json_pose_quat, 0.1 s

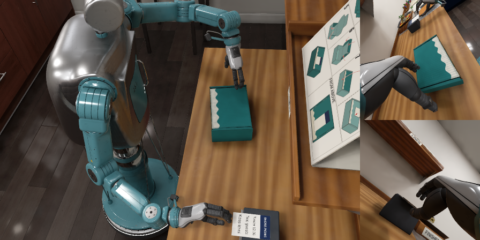R 442 -486 947, 89 -12 -44, 43 -7 90, 35, tips 15 20 124, 21 71 125, 4 71 125. L 501 107 1000, -5 13 -99, -34 93 14, 96, tips 16 12 123, 21 -106 124, 4 -106 125. Base. Camera 420 -953 1977, -10 65 -76, 99 4 -10
{"right": {"position": [0.442, -0.486, 0.947], "rotation": [0.398, 0.642, 0.554, 0.350], "gripper": 0.035, "thumb": [0.015, 0.020, 0.124], "index": [0.021, 0.071, 0.125], "middle": [0.004, 0.071, 0.125]}, "left": {"position": [0.501, 0.107, 1.000], "rotation": [0.014, 0.174, -0.982, -0.068], "gripper": 0.096, "thumb": [0.016, 0.012, 0.123], "index": [0.021, -0.106, 0.124], "middle": [0.004, -0.106, 0.125]}, "base": [0.000, 0.000, 0.000]}

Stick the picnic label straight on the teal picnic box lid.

{"right": {"position": [0.458, -0.489, 0.941], "rotation": [0.423, 0.625, 0.544, 0.367], "gripper": 0.028, "thumb": [0.015, 0.024, 0.124], "index": [0.021, 0.066, 0.125], "middle": [0.004, 0.066, 0.125]}, "left": {"position": [0.500, 0.107, 1.000], "middle": [0.005, -0.106, 0.125]}}
